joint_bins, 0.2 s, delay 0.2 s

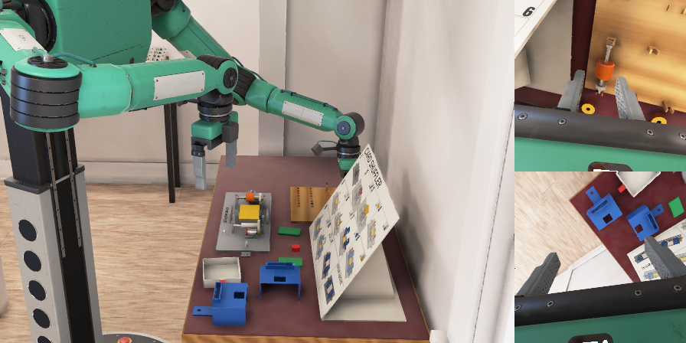R joints 87 36 -97 116 -96 83 -99, 489 -107 352, 0 0 -100, 0 100 0, 110. L joints 21 39 -22 72 51 -78 29, 584 450 73, 7 -15 -99, -43 89 -17, 40. Torso joints 869. Base. Camera 1129 -1153 902, -42 81 -41, 89 46 0

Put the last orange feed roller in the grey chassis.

128 128 128 128 128 128 128 255 129 125 127 120 127 133 124 93 128 128 128 128
